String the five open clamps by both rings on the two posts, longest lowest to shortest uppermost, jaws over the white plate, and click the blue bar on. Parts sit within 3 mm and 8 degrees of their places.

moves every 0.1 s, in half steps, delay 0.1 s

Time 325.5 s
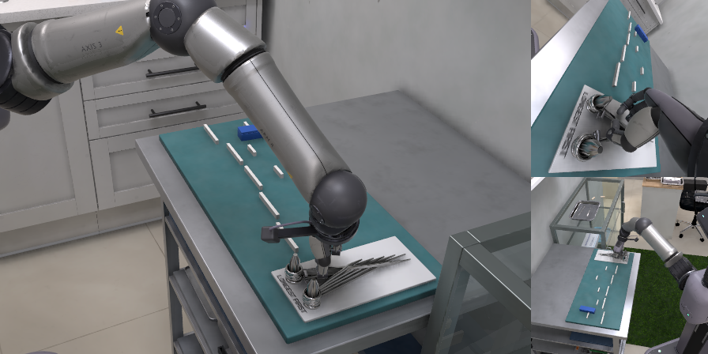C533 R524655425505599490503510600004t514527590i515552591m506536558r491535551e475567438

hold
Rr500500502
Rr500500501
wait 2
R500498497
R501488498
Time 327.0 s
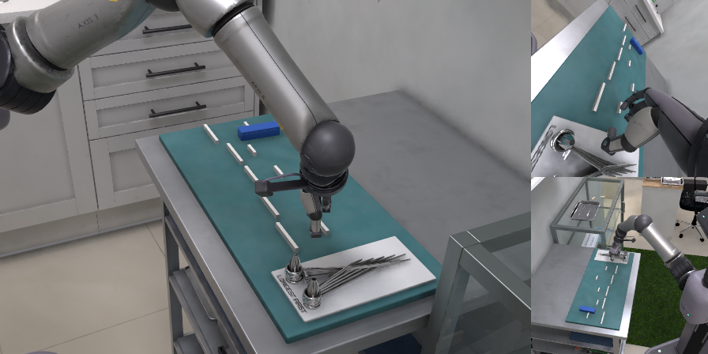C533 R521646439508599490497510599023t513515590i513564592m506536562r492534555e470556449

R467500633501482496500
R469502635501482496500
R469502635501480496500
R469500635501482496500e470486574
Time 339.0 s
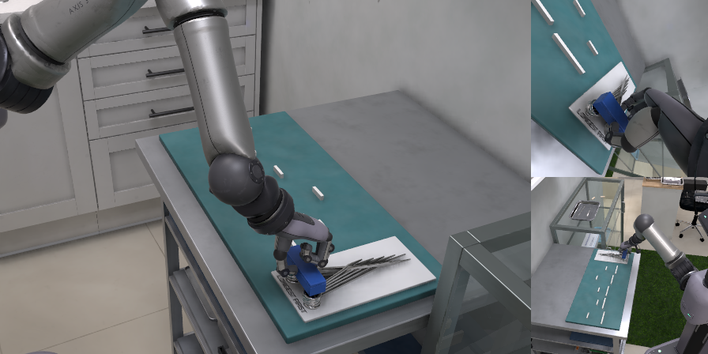C533 R517650418507599485591500540011t514523590i515556592m506538552r492536547e468553451

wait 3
R504504498t502519490i503479488
R504502498t501509496i501490496
Rt500499500i499500500
Rt499498500i499502500
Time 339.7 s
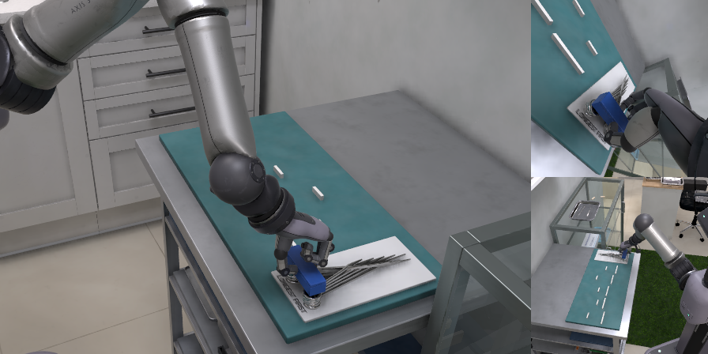C533 R517650418507599485591500540011t514523591i515555592m506538552r492536547e468553451

Rt500497500i500504500
R502500497t499496500i500505500
R502496497t499491500i499510500m500499504r500499503
R501490496t498484502i498513502m500499505r500498505
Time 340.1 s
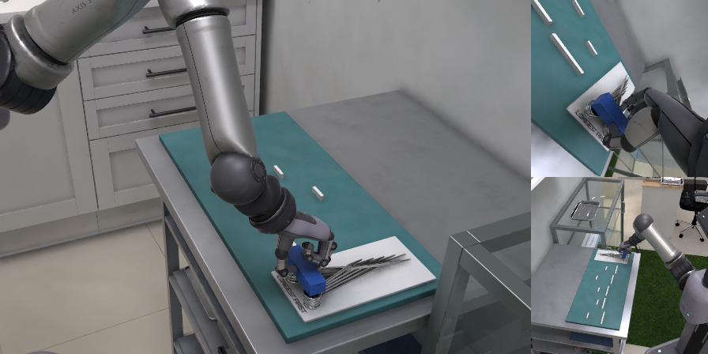C533 R518650418507599485591500540018t514518591i515560592m506538552r492536547e468552452

R500476497t499489501m500500505r500498506
R500458497500500503500t500499499i499501498m500500505r500499505
R494438501503500507500t500498503i499505504m500500505r500500504
R489422505505500511500t500496505i500505505m500499504
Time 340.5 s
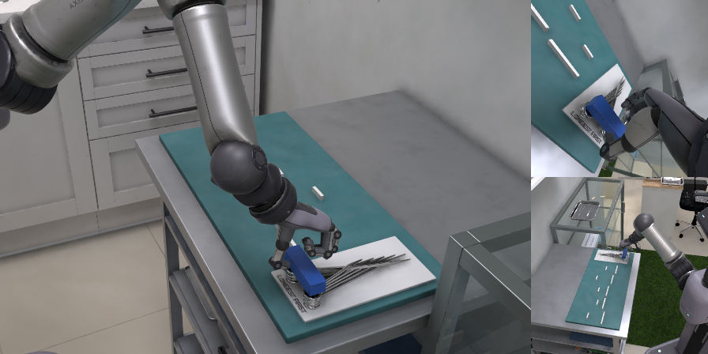C533 R517646418507599485591500540034t512507592i513570593m506537558r492534553e466550453

R482412512507500517500
R475412514508500523500
R476428513507500522500e473482556
R483450507505500518500
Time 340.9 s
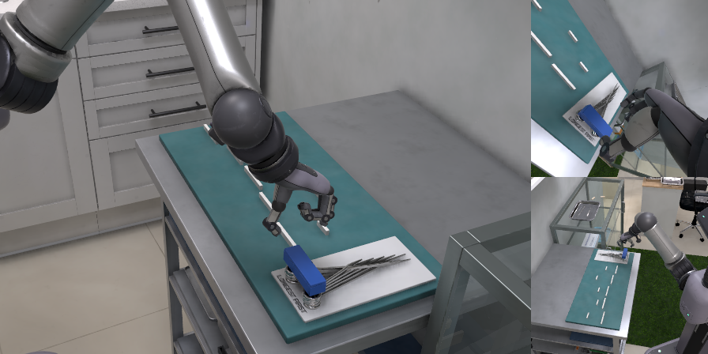C533 R514630420497599489591507541040t512503597i513575598m506536562r492534555e461544459

R490474503504500512500
hold
hold
hold
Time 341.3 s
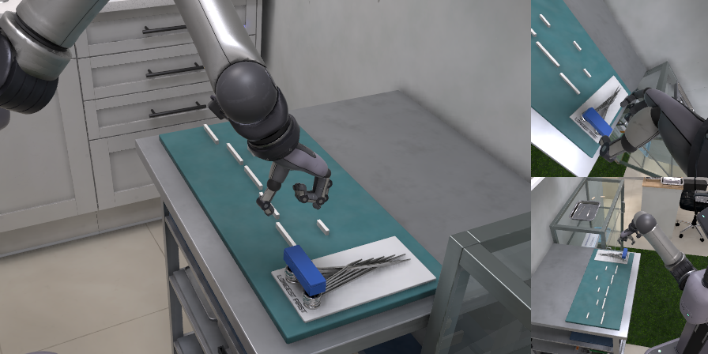C533 R512625422490599490590513541040t513503597i513575598m506536562r492534555e459543463

hold
hold
hold
hold
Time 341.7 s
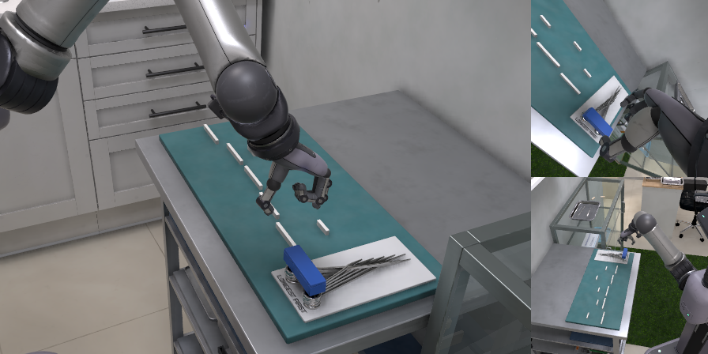C533 R512625422490599491590513541040t513503597i513575598m506536562r492534555e459543463

hold
hold
hold
hold
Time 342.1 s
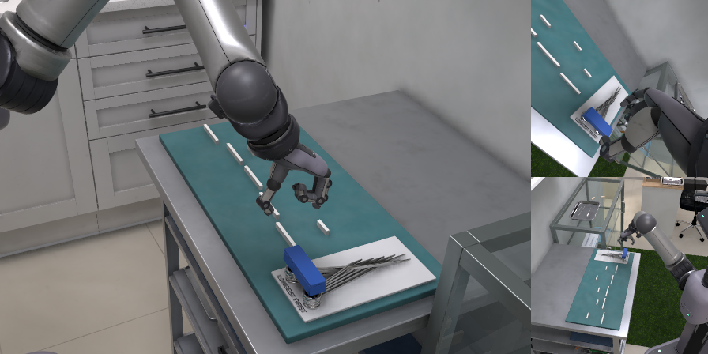C533 R512625422490599491590513541040t513503597i513575598m506536562r492534555e459543463

done
